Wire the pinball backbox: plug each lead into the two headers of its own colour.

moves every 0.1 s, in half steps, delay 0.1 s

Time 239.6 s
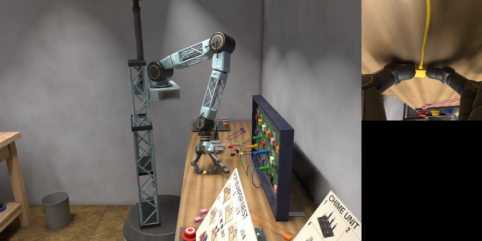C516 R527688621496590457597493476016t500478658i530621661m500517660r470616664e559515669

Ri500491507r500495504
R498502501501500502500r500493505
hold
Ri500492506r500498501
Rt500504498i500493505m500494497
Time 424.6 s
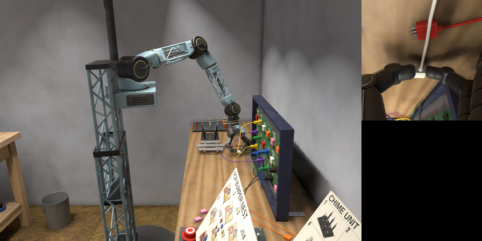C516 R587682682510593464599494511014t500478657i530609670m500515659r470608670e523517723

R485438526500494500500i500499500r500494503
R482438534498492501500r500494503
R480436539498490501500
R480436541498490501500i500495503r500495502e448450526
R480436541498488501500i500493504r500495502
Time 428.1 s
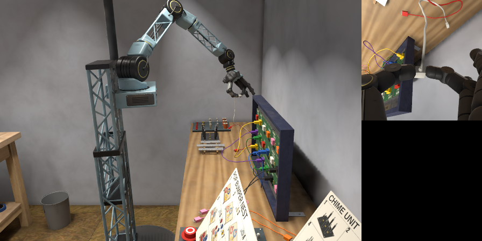C516 R595601719526591467585495553014t500478657i530595676m500516660r470595676e490467722

R535528552
R538530554
R537528556
R536528554
R536528554
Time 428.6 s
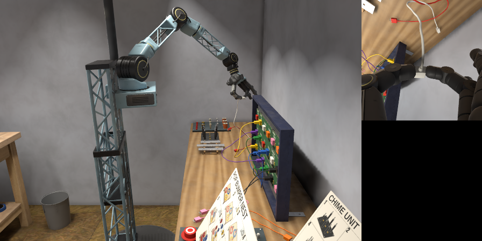C516 R604608732526590466585496553014t500478657i530595676m500516660r470595676e497480728

R536530554
R536526554
R534518549
R528506540
R518482527
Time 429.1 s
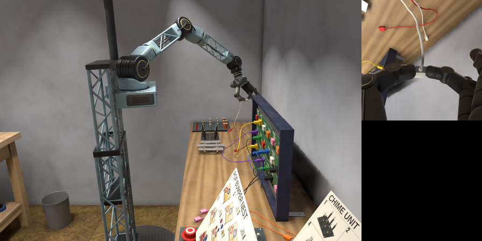C516 R613614746526590466585496553014t500478657i530595676m500516660r470595676e504493730

R509458516
R502438506
R498430501502500499500
R496428500
R496430500e482464493
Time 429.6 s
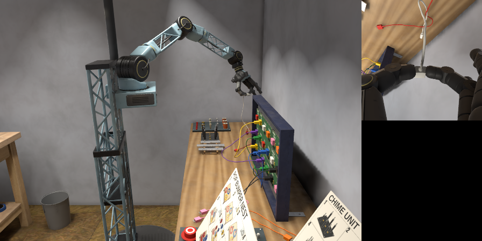C516 R614601749526591467585495553014t500478657i530595676m500516660r470595676e501485728

R497432499
R499436498
R498440496
R498442496
R499442498
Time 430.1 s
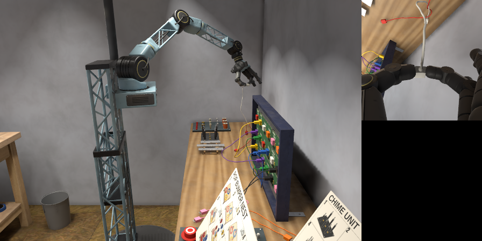C516 R613585749527591467585494553014t500478657i530595676m500516660r470595676e498477725

R499442498
R499442498
R498444496
R498444496
R498444496
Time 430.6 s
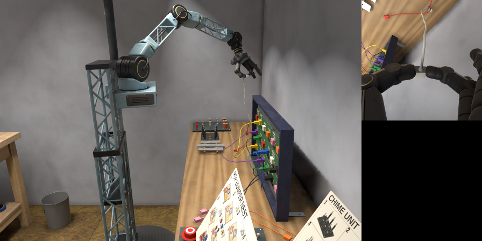C516 R613570748527591467585494553014t500478657i530595676m500516660r470595676e495471722

R498442496
R499442498
R499448498
R499454498
R498468496
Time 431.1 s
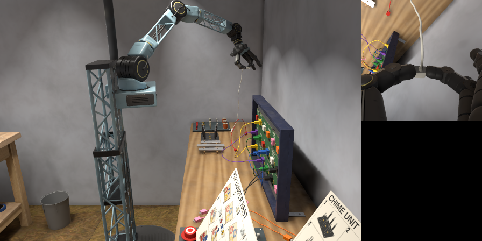C516 R612556748527591467585494553014t500478657i530595676m500516660r470595676e494465718

R501482497
hold
R502498499
hold
hold
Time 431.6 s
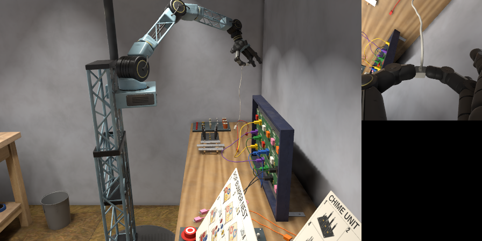C516 R612553748526591467585495553014t500478657i530595676m500516660r470595676e494465718

hold
hold
hold
hold
hold
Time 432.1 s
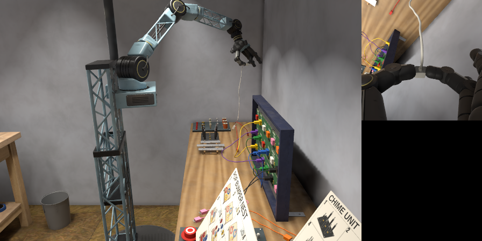C516 R612553748526591467585495553014t500478657i530595676m500516660r470595676e494465718

hold
hold
hold
hold
hold
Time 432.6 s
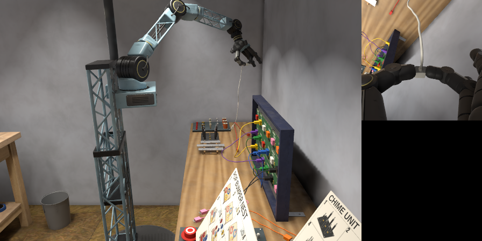C516 R612553748526591467585495553014t500478657i530595676m500516660r470595676e494465718

hold
hold
hold
hold
hold
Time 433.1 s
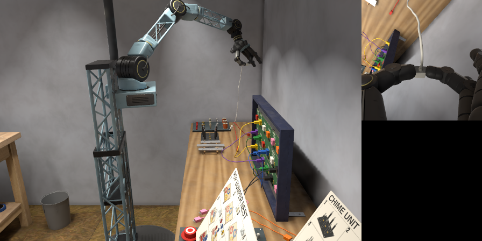C516 R612553748526591467585495553014t500478657i530595676m500516660r470595676e494465718

hold
hold
hold
hold
R500496496
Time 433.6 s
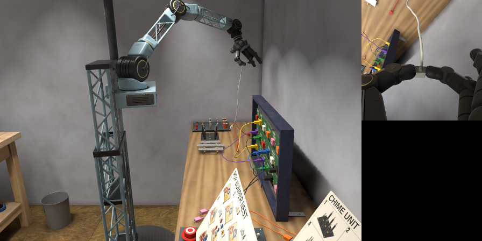C516 R612553748526591467585495553014t500478657i530595676m500516660r470595676e494465718

R499488492501500502500
R495474483504500505500e495482487
R494460474507500506500
R490450467509500507500
R490446465510500509500
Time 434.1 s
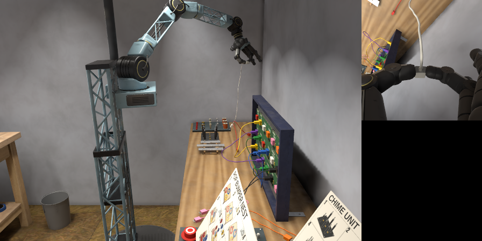C516 R611547744524592470585495553014t500478657i530595676m500516660r470595676e492459713

R491444463511500511500
R491444463511500511500
R489444463511502511500
R489444463510502509500
R491444463510500509500
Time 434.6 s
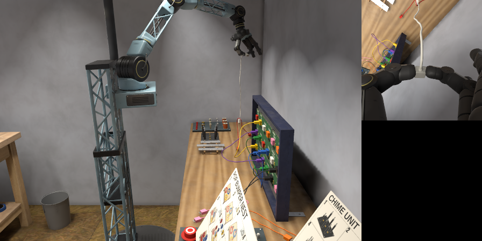C516 R607533735516596479585497552014t500478657i530595676m500516660r470595676e491449702

R491444463511500511500
R489444463511500511500
R490444465508500510500
R490448467508500510500
R494454470508502508500
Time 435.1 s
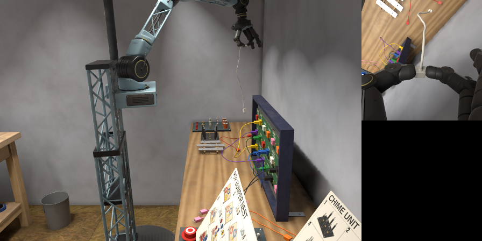C516 R604519726509599487585499552014t500478657i530595676m500516660r470595676e491442691

R495470478507502506500
R497482488
hold
hold
R502500499
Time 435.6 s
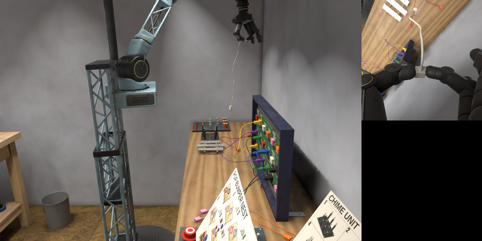C516 R603513723506599491586500552014t500478657i530595676m500516660r470595676e491440688

hold
hold
hold
hold
hold
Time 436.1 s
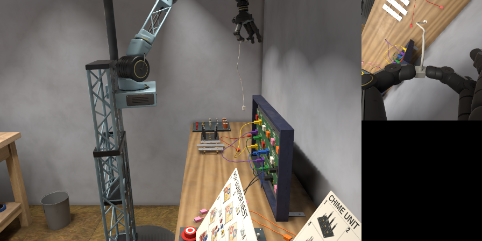C516 R603513723506599491586500552014t500478657i530595676m500516660r470595676e491440688

hold
hold
hold
hold
hold
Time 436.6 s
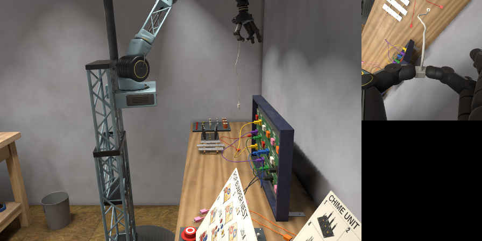C516 R603513723506599491586500552014t500478657i530595676m500516660r470595676e491440688

hold
hold
hold
hold
hold
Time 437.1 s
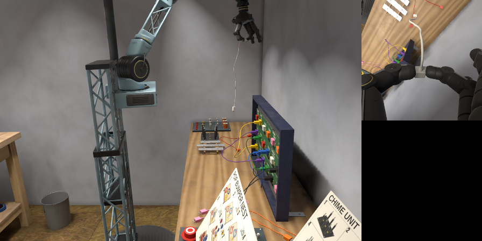C516 R603513723506599491586500552014t500478657i530595676m500516660r470595676e491440688

hold
hold
hold
hold
hold
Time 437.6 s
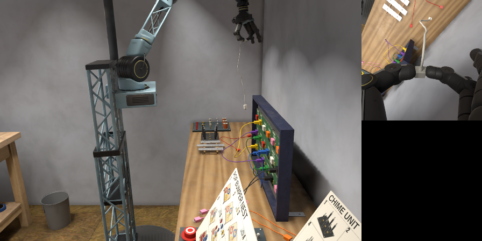C516 R603513723506599491586500552014t500478657i530595676m500516660r470595676e491440688

hold
hold
hold
hold
hold
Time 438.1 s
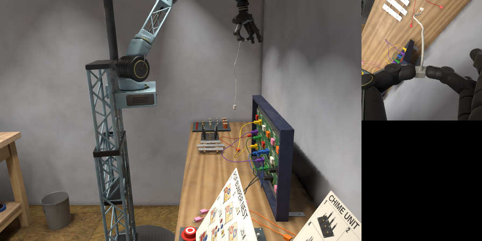C516 R603513723506599491586500552014t500478657i530595676m500516660r470595676e491440688

hold
hold
hold
hold
hold
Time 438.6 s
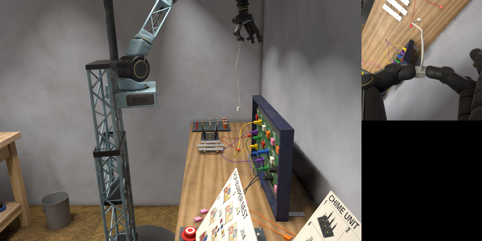C516 R603513723506599491586500552014t500478657i530595676m500516660r470595676e491440688

hold
hold
hold
hold
hold
